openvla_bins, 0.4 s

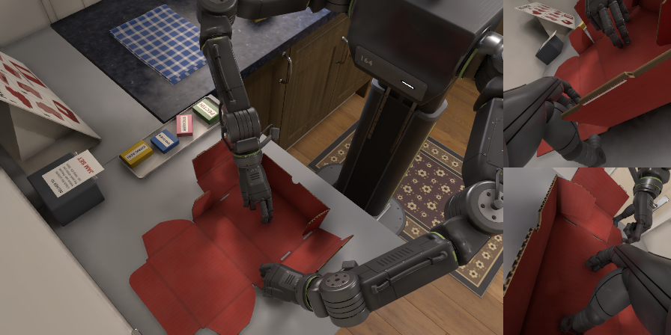R 19 84 952, -3 59 81, 34 76 -55, 78, tips 14 -5 103, 20 86 105, 5 86 105, -8 34 56, -18 33 50. L 56 246 835, -12 51 85, 83 52 -19, 27, tips 13 -11 91, 13 -66 92, 5 -36 62, -9 -34 55, -18 -33 50. Base. Camera 841, 2 -57 -82

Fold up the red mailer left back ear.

128 128 128 128 128 128 244 128 128 128 128 128 128 128 128 128 128 128 128 128 128 128 126 124 126 128 128 128 37 127 127 128 128 128 128 128 128 128 128 128 128 128 128 128 128 128 128
